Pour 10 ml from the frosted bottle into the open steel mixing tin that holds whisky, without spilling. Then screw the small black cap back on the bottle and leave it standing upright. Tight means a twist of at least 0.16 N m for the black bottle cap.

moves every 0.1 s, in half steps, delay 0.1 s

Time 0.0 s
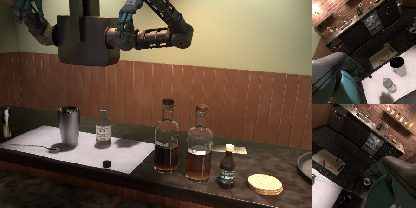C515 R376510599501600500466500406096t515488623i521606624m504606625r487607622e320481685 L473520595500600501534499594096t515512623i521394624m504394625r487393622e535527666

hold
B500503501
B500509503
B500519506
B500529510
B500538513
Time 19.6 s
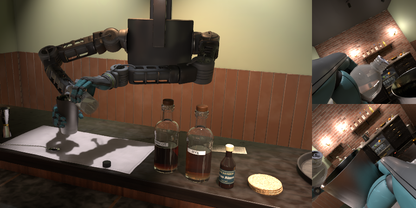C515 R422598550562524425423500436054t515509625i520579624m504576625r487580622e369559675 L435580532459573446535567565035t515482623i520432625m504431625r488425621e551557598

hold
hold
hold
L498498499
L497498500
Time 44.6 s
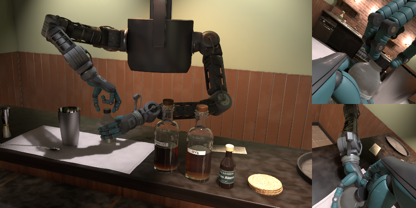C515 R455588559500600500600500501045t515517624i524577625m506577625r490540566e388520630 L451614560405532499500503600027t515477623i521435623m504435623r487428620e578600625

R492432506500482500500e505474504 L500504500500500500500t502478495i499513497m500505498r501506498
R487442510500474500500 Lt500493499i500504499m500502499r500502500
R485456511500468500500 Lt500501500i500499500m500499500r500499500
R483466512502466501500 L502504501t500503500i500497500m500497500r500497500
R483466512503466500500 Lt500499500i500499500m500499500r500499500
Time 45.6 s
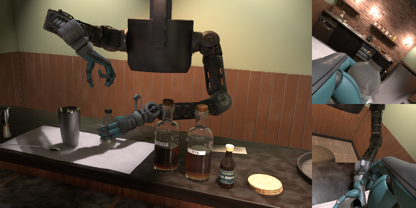C515 R448566564500600500588500547046t515516624i524578625m506578625r490540566e392513629 L451615560405532499500503600048t515487623i521424624m504423624r488419621e577600625

Lt500500501i500496501m500497501
hold
hold
Lt500504500i500494500m500494500r500495500
Lt500516500i500483500m500482500r500486500
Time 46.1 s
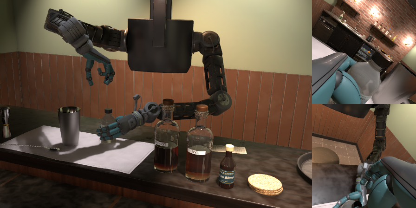C515 R448565565500600500586500551046t515516624i524578625m506578625r490540566e393513628 L451615560405532499500503600058t515490625i521417625m504417625r488416621e577600625

Lr500486500
Lm500489500r500489500
Lr500495500
Li500499500
L503498500r500499500
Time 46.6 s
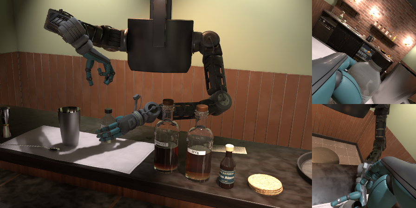C515 R448565565500600501586500551046t515516624i524578625m506578625r490540566e393513628 L451615560405532499500503600089t515505624i521401625m504401625r488401621e577600625

L523490501
L548480501
L570472501
L577464501e580470494
L571452502
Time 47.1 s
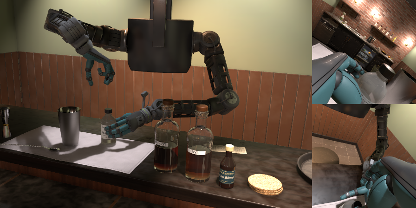C515 R448565565500600500586500551046t515516624i524578625m506578625r490540566e393513628 L462610560405532499500503600090t515506624i521401626m504401625r488401621e586598625

L563442503
L547440503
L534444503
L517464501
hold
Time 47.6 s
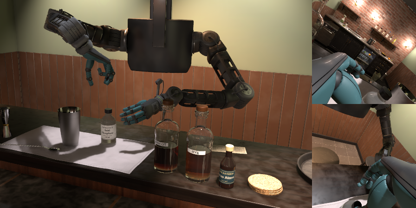C515 R448565565500600500586500551046t515516624i524578625m506578625r490540566e393513629 L475596560405531499500503600090t515506624i521401626m504401625r488401621e602589622

hold
hold
hold
hold
L500500500
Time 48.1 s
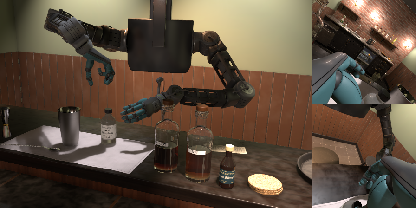C515 R448565565500600500586500551046t515516624i524578625m506578625r490540566e393513628 L475596560405531499500503600090t515506624i521401626m504401625r488401621e603588622

hold
hold
hold
hold
hold
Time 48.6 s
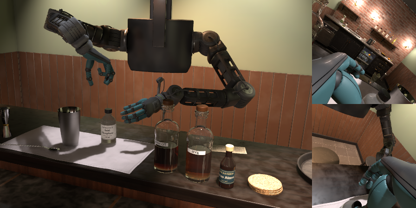C515 R448565565500600500586500551046t515516624i524578625m506578625r490540566e393513628 L475596560405531499500503600090t515506624i521401626m504401625r488401621e603588622

hold
hold
hold
hold
hold
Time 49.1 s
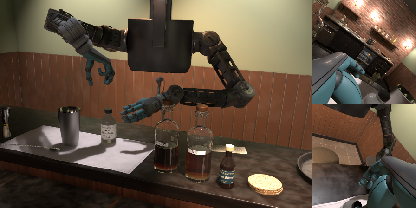C515 R448565565500600500586500551046t515516624i524578625m506578625r490540566e393513628 L475596560405531499500503600090t515506624i521401626m504401625r488401621e603588622

done
